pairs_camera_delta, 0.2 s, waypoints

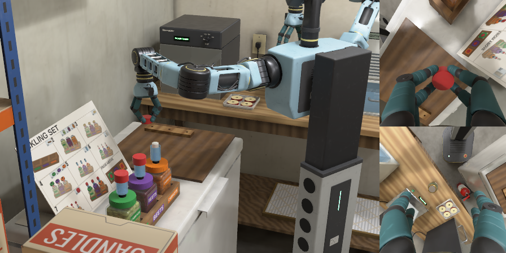R 438 -352 2204, 0 92 39, -83 22 -51, 112, tips 19 -66 131, 19 66 131, -19 66 131, -19 -66 131. L -154 -30 1859, 3 96 27, -95 11 -30, 15, tips 19 16 129, 19 -15 129, -19 -18 130, -19 19 130. Base. Camera 905, 0 -92 -40

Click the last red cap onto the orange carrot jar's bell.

R: position x=+0 y=+0 z=+0 rotation rx=+0.0 ry=+0.0 rz=+0.1 | L: position x=+15 y=+8 z=-80 rotation rx=-0.1 ry=-23.5 rz=-11.2 grip=-15 thumb thumb_x=-1 thumb_y=-9 thumb_z=-4 index index_x=+0 index_y=+16 index_z=-7 middle middle_x=+0 middle_y=+20 middle_z=-9 ring ring_x=+0 ring_y=-20 ring_z=-9 | base forward=+0 left=+0 turn_left=+0.0
